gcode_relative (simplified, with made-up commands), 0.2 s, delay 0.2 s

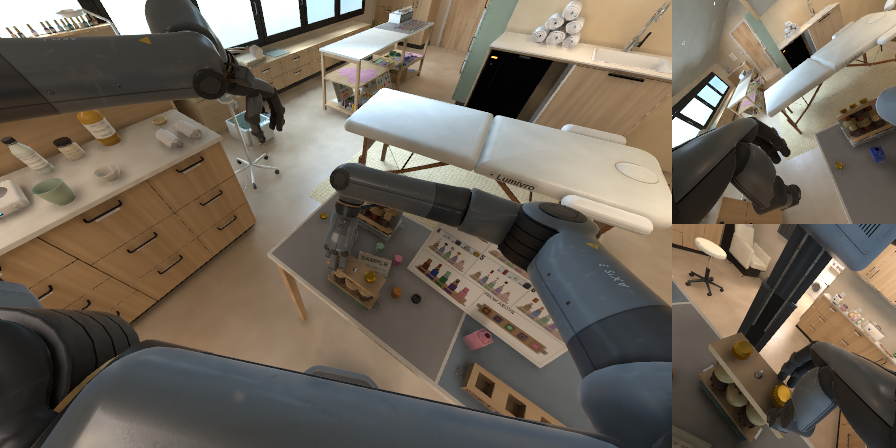R 428 44 1024, 0 0 -100, -97 22 0, 40, tips 17 19 124, 26 75 125, 6 75 125, -13 40 66. L 580 252 1293, 0 0 -100, -97 24 0, 41, tips 17 -18 123, 26 -75 124, 6 -75 124, -13 -40 67. Base. Camera 124 13 1575, 60 10 -79, 17 -99 0

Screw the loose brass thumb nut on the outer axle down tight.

T1 G91 G1 X0.0 Y0.0 Z0.0 A-0.1 B0.0 C-0.3 S7.9
T1 M100 (index) -0.2 -1.1 0.0
T1 M100 (middle) 0.0 1.1 0.2
T2 G91 G1 X0.0 Y0.0 Z0.0 A0.0 B0.0 C0.0 S40.6
